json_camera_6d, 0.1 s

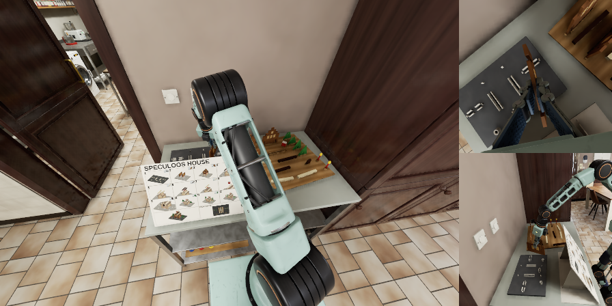R -94 -46 887, 8 45 89, 97 16 -16, 6. Base. Camera 743, 0 -72 -70
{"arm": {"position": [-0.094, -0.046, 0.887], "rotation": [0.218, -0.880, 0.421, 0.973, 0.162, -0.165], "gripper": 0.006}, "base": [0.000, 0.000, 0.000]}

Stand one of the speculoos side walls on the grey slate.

{"arm": {"position": [-0.150, -0.040, 0.897], "rotation": [0.091, -0.895, 0.438, 0.996, 0.072, -0.060], "gripper": 0.000}, "base": [0.000, 0.000, 0.000]}
